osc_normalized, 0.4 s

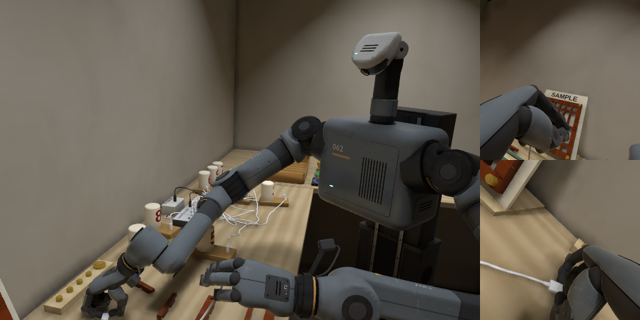R 719 -239 -2, 2 0 -100, 78 -62 1, 4, tips 17 30 106, 25 58 108, 6 44 74, -13 40 65. L 616 103 261, 32 -87 -37, -83 -7 -56, 0, tips 18 -40 123, 24 -50 124, 6 -54 125, -14 -43 56. Base. Camera 891 560 607, -55 -79 -26, -82 57 3

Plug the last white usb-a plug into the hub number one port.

[-0.002, -0.002, -0.003, 0.000, 0.000, 0.000, 1.00, 0.001, 0.026, -0.005, 0.000, -0.026, -0.012, 0.000, 0.000, -0.015, 0.000, 0.000, -0.015, 0.000, 0.000, 0.000, 0.000, 0.000, 0.000, 1.00, 0.000, 0.000, 0.000, 0.000, 0.000, 0.000, 0.000, 0.000, 0.000, 0.000, 0.000, 0.000, 0.000, 0.000, 0.000]
